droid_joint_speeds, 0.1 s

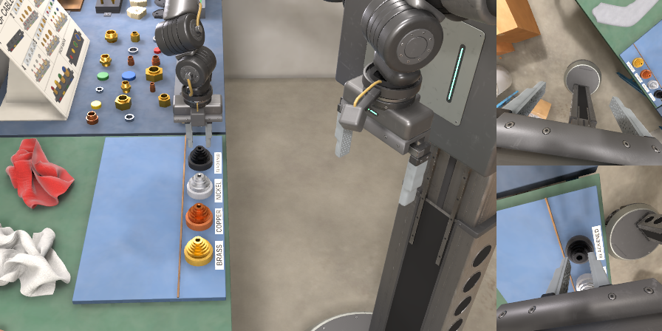R joints 72 81 -117 124 -52 -26 -111, 258 -469 79, 0 0 -100, -83 55 0, 31. L joints 133 23 -96 131 -70 36 -158, 363 136 465, 0 0 -100, 0 -100 0, 110. Torso joints 904. Camera 895 547 1020, -47 -60 -65, -80 60 2

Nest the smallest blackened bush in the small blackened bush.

[0.31, 0.20, 0.24, 0.23, -0.54, 0.22, 0.21, 0.35, 0.00, 0.00, -0.01, -0.01, 0.00, 0.00, -0.01, 0.00, 0.000]
